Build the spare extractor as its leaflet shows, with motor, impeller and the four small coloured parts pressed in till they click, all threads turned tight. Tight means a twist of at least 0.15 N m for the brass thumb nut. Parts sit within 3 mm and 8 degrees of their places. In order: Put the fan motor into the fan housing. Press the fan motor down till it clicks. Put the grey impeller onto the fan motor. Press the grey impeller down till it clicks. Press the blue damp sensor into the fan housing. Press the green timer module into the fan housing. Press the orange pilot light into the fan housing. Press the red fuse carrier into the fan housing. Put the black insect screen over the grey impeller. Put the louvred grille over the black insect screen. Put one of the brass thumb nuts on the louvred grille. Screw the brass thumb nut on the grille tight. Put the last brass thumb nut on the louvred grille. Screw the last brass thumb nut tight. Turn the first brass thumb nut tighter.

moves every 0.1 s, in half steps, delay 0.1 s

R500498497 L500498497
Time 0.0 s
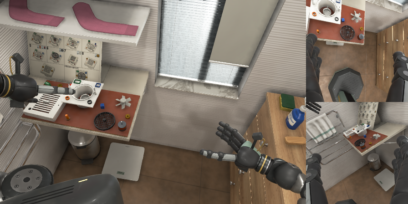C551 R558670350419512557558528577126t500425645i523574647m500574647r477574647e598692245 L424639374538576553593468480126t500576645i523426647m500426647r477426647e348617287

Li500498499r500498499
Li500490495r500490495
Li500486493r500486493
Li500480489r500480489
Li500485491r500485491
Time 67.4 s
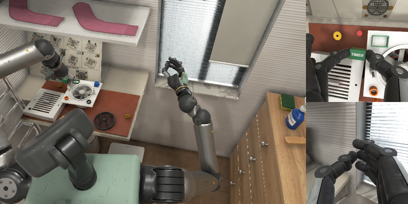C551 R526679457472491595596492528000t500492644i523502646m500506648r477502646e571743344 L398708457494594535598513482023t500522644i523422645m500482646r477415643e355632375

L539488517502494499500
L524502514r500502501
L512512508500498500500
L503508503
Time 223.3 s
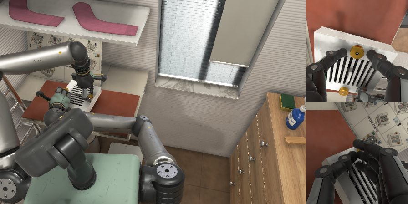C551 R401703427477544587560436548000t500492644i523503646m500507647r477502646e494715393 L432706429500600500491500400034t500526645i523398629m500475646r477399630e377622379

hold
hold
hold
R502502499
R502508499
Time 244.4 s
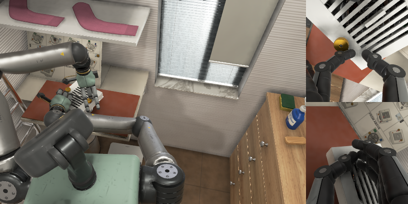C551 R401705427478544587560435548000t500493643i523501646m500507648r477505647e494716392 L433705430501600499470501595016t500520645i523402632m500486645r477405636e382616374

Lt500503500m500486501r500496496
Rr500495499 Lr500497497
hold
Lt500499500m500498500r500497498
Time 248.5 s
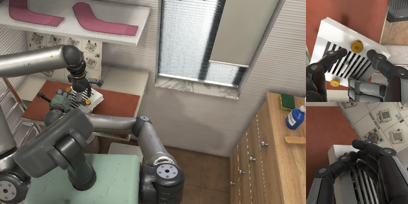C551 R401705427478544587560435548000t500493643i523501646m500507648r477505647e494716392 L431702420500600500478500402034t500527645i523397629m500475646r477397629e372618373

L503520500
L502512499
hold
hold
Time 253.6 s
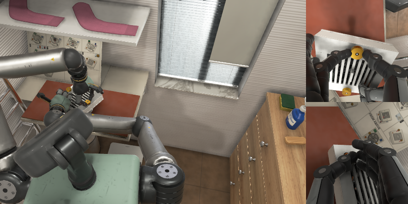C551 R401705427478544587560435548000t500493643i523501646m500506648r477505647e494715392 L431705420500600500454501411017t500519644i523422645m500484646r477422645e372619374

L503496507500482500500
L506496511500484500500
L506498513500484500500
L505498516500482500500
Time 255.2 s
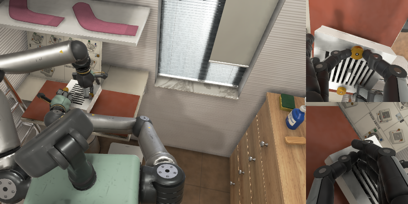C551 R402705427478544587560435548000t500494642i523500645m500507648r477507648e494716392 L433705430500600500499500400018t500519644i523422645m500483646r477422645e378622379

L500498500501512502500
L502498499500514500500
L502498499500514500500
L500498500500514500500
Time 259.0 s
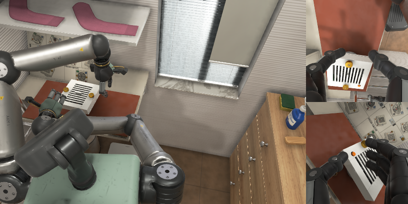C551 R399694412478544587560436548031t500475645i523523647m500524647r477523647e485710391 L456687422500600500484500401040t500530645i523397629m500472647r477401632e398611371

hold
hold
hold
hold
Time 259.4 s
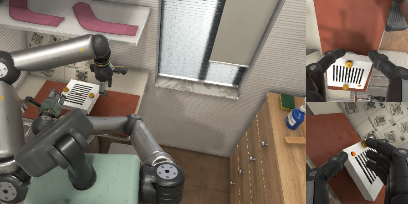C551 R399694412478544587560436548031t500475645i523523647m500524647r477523647e485710391 L456687422500600500484500401040t500530645i523397629m500472647r477401632e398611371

done
